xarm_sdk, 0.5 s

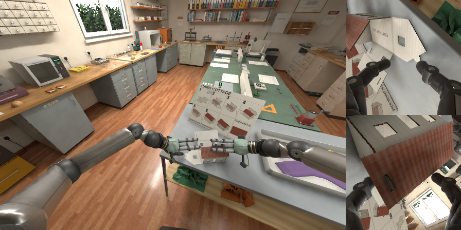R 551 -218 943, 38 72 -57, -42 69 59, 88, tips 0 -54 145, 23 102 129, 0 52 146, -23 102 129. L 516 -25 912, 20 -71 -67, -7 68 -73, 40, tips 0 30 145, 23 -101 130, 0 -28 146, -23 -101 130. Base. Camera 139 7 1498, 76 8 -64, 10 -100 0
right.set_servo_cartesian([551.0, -218.5, 943.2, 134.4, 34.7, -178.9])
right.set_gripper_position(591)
right.move_thumb(0.0, -53.7, 144.9)
right.move_index(23.0, 102.1, 129.2)
right.move_middle(0.0, 51.8, 146.5)
right.move_ring(-23.0, 102.1, 129.4)
left.set_servo_cartesian([515.7, -24.8, 911.7, -132.5, 5.0, -168.9])
left.set_gripper_position(268)
left.move_thumb(0.0, 29.7, 145.1)
left.move_index(23.0, -101.3, 130.4)
left.move_middle(0.0, -27.7, 146.5)
left.move_ring(-23.0, -101.3, 130.4)
base.move(0.0, 0.0, 0.0)

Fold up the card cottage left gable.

right.set_servo_cartesian([551.0, -217.0, 937.1, 134.8, 34.7, -178.6])
right.set_gripper_position(592)
right.move_thumb(0.0, -53.8, 144.4)
right.move_index(23.0, 102.0, 129.1)
right.move_middle(0.0, 51.9, 146.1)
right.move_ring(-23.0, 101.8, 129.8)
left.set_servo_cartesian([515.6, -25.1, 911.4, -132.5, 5.0, -168.9])
left.set_gripper_position(269)
left.move_thumb(0.0, 29.7, 144.4)
left.move_index(23.0, -103.3, 129.2)
left.move_middle(0.0, -28.1, 146.7)
left.move_ring(-23.0, -103.3, 129.2)
base.move(0.0, -0.1, 0.0)
